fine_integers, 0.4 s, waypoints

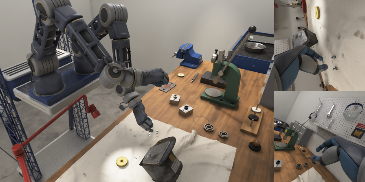R 800 -23 283, 21 63 -74, 72 41 56, 8, tips 12 24 105, 13 54 105, 5 37 62, -8 34 55. L 764 -42 48, 59 34 -73, -54 84 -4, 7, tips 13 -25 105, 13 -53 105, 5 -37 62, -8 -34 56. Camera 1123 -674 704, -48 70 -54, 83 56 -1
79966,-2300,28266,-12455,-25649,-10878,850,1231,2410,10466,1289,5378,10507,522,3661,6229,-832,3379,5535,76374,-4246,4779,-7022,23005,2195,701,1285,-2544,10453,1321,-5349,10544,508,-3661,6228,-839,-3387,5600

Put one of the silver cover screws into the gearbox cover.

80001,-1572,28755,-12883,-24336,-11366,871,1238,2393,10469,1246,5404,10514,518,3653,6230,-833,3378,5546,75849,-4592,3703,-5641,22954,2315,739,1294,-2491,10462,1311,-5387,10551,504,-3663,6222,-824,-3414,5522
